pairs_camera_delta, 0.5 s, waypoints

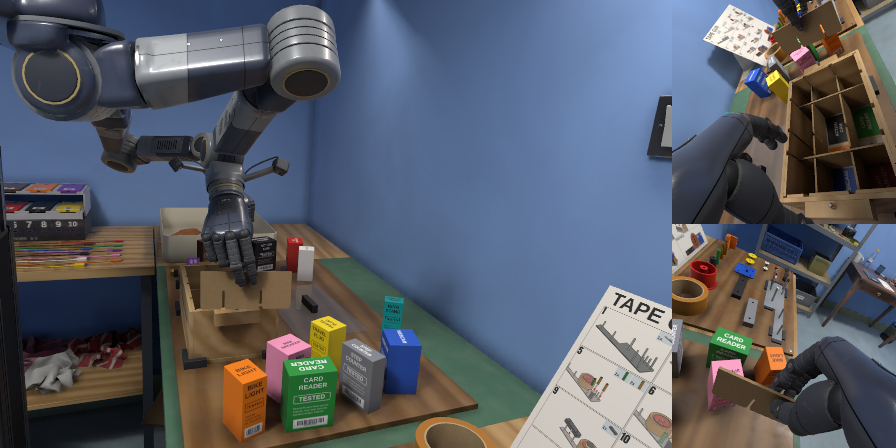R -149 88 752, 14 97 18, 13 16 -98, 0, tips 15 39 124, 25 52 125, 5 53 125, -10 41 57, -22 42 51. L -247 34 1048, -2 99 14, -70 -11 70, 86, tips 15 4 124, 23 -97 125, 6 -97 125, -10 -40 66, -21 -39 60. Base. Camera 462, 8 -97 -22

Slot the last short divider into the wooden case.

R: position x=-16 y=-19 z=+38 rotation rx=-2.4 ry=+33.2 rz=+7.8 thumb thumb_x=+1 thumb_y=+14 thumb_z=-5 index index_x=-2 index_y=-7 index_z=-3 middle middle_x=+0 middle_y=-6 middle_z=-4 ring ring_x=+0 ring_y=+0 ring_z=+0 little little_x=+1 little_y=-1 little_z=+1 | L: position x=+11 y=-24 z=+123 rotation rx=+3.7 ry=-34.6 rz=-5.6 thumb thumb_x=+0 thumb_y=+0 thumb_z=+0 index index_x=+0 index_y=+0 index_z=+0 middle middle_x=+0 middle_y=+0 middle_z=+0 ring ring_x=+0 ring_y=+0 ring_z=+0 little little_x=+1 little_y=+0 little_z=-1 | base forward=+0 left=+0 turn_left=+0.0
